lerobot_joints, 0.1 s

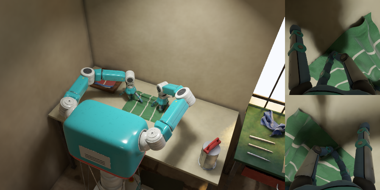R joints 102 36 -110 80 -70 60 55, 526 -142 11, 0 -1 -100, -100 -1 0, 0, tips 0 -7 120, 82 0 119, 0 4 119, -76 0 121. L joints 84 34 -79 79 -92 81 62, 520 106 19, -1 -1 -100, 100 1 -1, 0, tips 0 5 125, 88 0 115, 0 -1 126, -89 0 114. Torso joints 334. Base. Camera -716 -554 1460, 64 29 -71, 41 -91 0
{"right_j1.pos": 101.7, "right_j2.pos": 36.5, "right_j3.pos": -110.2, "right_j4.pos": 80.4, "right_j5.pos": -69.8, "right_j6.pos": 60.0, "right_j7.pos": 54.9, "right_grip.pos": 0, "right_thumb_x.pos": 0.0, "right_thumb_y.pos": -6.7, "right_thumb_z.pos": 120.5, "right_index_x.pos": 82.2, "right_index_y.pos": 0.0, "right_index_z.pos": 119.3, "right_middle_x.pos": 0.0, "right_middle_y.pos": 4.3, "right_middle_z.pos": 118.8, "right_ring_x.pos": -75.8, "right_ring_y.pos": 0.0, "right_ring_z.pos": 121.5, "left_j1.pos": 84.4, "left_j2.pos": 33.9, "left_j3.pos": -78.9, "left_j4.pos": 79.0, "left_j5.pos": -92.1, "left_j6.pos": 81.0, "left_j7.pos": 62.4, "left_grip.pos": 0, "left_thumb_x.pos": 0.0, "left_thumb_y.pos": 5.5, "left_thumb_z.pos": 124.9, "left_index_x.pos": 88.4, "left_index_y.pos": 0.0, "left_index_z.pos": 115.1, "left_middle_x.pos": 0.0, "left_middle_y.pos": -1.3, "left_middle_z.pos": 126.0, "left_ring_x.pos": -89.4, "left_ring_y.pos": 0.0, "left_ring_z.pos": 114.0, "t1.pos": 334.2, "forward.pos": 0.0, "left.pos": 0.0, "turn_left.pos": 0.0}

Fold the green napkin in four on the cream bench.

{"right_j1.pos": 101.4, "right_j2.pos": 36.2, "right_j3.pos": -110.4, "right_j4.pos": 80.1, "right_j5.pos": -70.0, "right_j6.pos": 59.8, "right_j7.pos": 54.9, "right_grip.pos": 0, "right_thumb_x.pos": 0.0, "right_thumb_y.pos": 9.2, "right_thumb_z.pos": 109.5, "right_index_x.pos": 85.1, "right_index_y.pos": 0.0, "right_index_z.pos": 117.0, "right_middle_x.pos": 0.0, "right_middle_y.pos": -17.4, "right_middle_z.pos": 102.5, "right_ring_x.pos": -75.0, "right_ring_y.pos": 0.0, "right_ring_z.pos": 121.8, "left_j1.pos": 84.7, "left_j2.pos": 34.0, "left_j3.pos": -78.7, "left_j4.pos": 79.0, "left_j5.pos": -91.9, "left_j6.pos": 81.3, "left_j7.pos": 62.4, "left_grip.pos": 0, "left_thumb_x.pos": 0.0, "left_thumb_y.pos": -21.3, "left_thumb_z.pos": 104.9, "left_index_x.pos": 85.3, "left_index_y.pos": 0.0, "left_index_z.pos": 117.5, "left_middle_x.pos": 0.0, "left_middle_y.pos": 34.5, "left_middle_z.pos": 97.4, "left_ring_x.pos": -83.4, "left_ring_y.pos": 0.0, "left_ring_z.pos": 118.1, "t1.pos": 334.1, "forward.pos": 0.0, "left.pos": 0.0, "turn_left.pos": 0.0}
